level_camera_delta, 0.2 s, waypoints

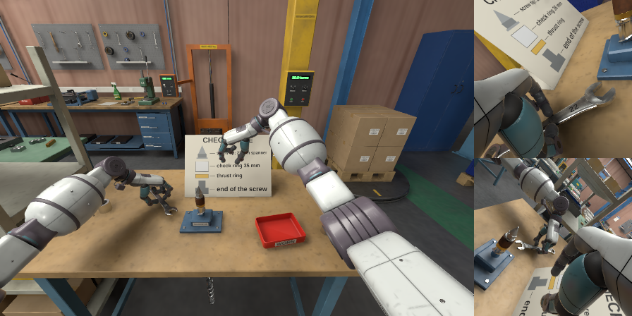R -27 367 682, -21 96 17, -98 -19 -9, 21, tips 21 29 153, 23 87 154, 8 54 93. L -349 573 663, 13 99 0, -74 9 -66, 5, tips 25 -43 133, 26 -80 136, 9 -56 78. Base. Camera 594, 0 47 88, 100 0 0

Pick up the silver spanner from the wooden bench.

R500500500500500500501t500500500i500500500m500500500 L527497496500489497495t501495498i501506497m500500500 B500500500
